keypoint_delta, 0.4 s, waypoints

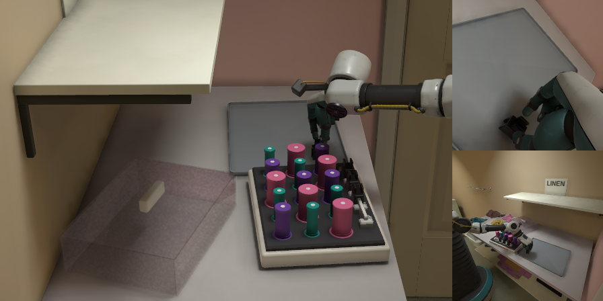R 186 771 1487, 0 100 0, -29 0 96, 12, tips 15 27 124, 15 66 126, 6 43 74, -10 40 66, -22 39 59. Base. Camera 826, -1 47 88, 100 3 0

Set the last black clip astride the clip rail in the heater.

R499507500499499511506499487t501507499i501489498m500499499r500500500l500500500 B500500500
